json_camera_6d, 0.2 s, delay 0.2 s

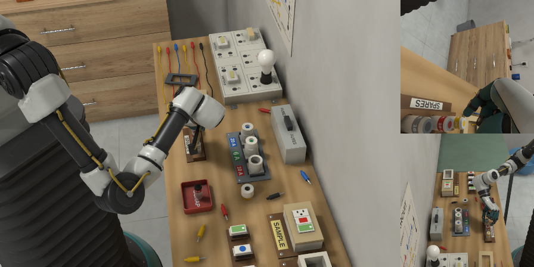R -19 -23 1468, 30 22 93, -90 -26 35, 19, tips 15 23 124, 16 71 126, 6 43 74, -10 40 66, -21 39 60. Base. Camera 1093, -7 -71 -70
{"arm": {"position": [-0.019, -0.023, 1.468], "rotation": [-0.319, 0.940, -0.122, -0.899, -0.259, 0.354], "gripper": 0.019, "thumb": [0.015, 0.023, 0.124], "index": [0.016, 0.071, 0.126], "middle": [0.006, 0.043, 0.074], "ring": [-0.010, 0.040, 0.066], "little": [-0.021, 0.039, 0.060]}, "base": [0.000, 0.000, 0.000]}

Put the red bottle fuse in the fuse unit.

{"arm": {"position": [-0.017, -0.002, 1.489], "rotation": [-0.320, 0.939, -0.123, -0.898, -0.260, 0.354], "gripper": 0.019, "thumb": [0.016, 0.023, 0.124], "index": [0.016, 0.071, 0.125], "middle": [0.006, 0.044, 0.074], "ring": [-0.010, 0.040, 0.065], "little": [-0.021, 0.039, 0.060]}, "base": [0.000, 0.000, 0.000]}
